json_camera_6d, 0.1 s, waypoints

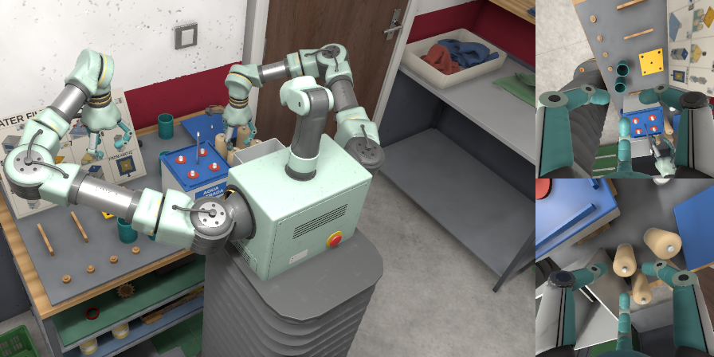R -108 -125 1731, -11 72 68, 39 -60 70, 56, tips 0 -36 147, 31 18 147, -31 18 147. L -416 -75 1340, -10 72 68, -76 -50 41, 43, tips 0 30 132, 26 -15 132, -26 -15 132. Base. Camera 2065, 11 -72 -68
{"right": {"position": [-0.108, -0.125, 1.731], "rotation": [-0.912, -0.345, 0.221, 0.395, -0.596, 0.699], "gripper": 0.056, "thumb": [0.000, -0.036, 0.147], "index": [0.031, 0.018, 0.147], "middle": [-0.031, 0.018, 0.147]}, "left": {"position": [-0.416, -0.075, 1.340], "rotation": [-0.643, 0.476, -0.600, -0.759, -0.503, 0.414], "gripper": 0.043, "thumb": [0.000, 0.030, 0.132], "index": [0.026, -0.015, 0.132], "middle": [-0.026, -0.015, 0.132]}, "base": [0.000, 0.000, 0.000]}

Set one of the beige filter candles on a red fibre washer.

{"right": {"position": [-0.112, -0.097, 1.758], "rotation": [-0.913, -0.344, 0.220, 0.393, -0.597, 0.699], "gripper": 0.055, "thumb": [0.000, -0.036, 0.146], "index": [0.030, 0.018, 0.147], "middle": [-0.030, 0.018, 0.147]}, "left": {"position": [-0.416, -0.075, 1.341], "rotation": [-0.643, 0.474, -0.602, -0.759, -0.503, 0.414], "gripper": 0.043, "thumb": [0.000, 0.030, 0.132], "index": [0.025, -0.015, 0.132], "middle": [-0.026, -0.015, 0.132]}, "base": [0.000, 0.000, 0.000]}
